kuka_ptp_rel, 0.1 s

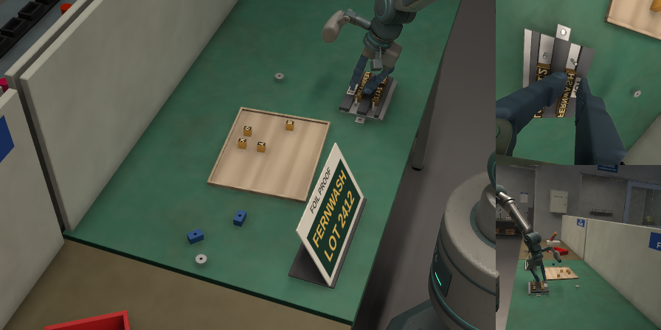R joints 58 18 118 20 32 37, 336 -406 57, 27 -9 -96, 90 -34 28, 20. Torso joints 39. Base. Camera 547 1065 1225, 3 -71 -70, -100 -2 -3

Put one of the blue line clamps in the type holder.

PTP_REL {A1 -2.14, A2 -1.31, A3 0.58, A4 -1.04, A5 0.23, A6 3.04}
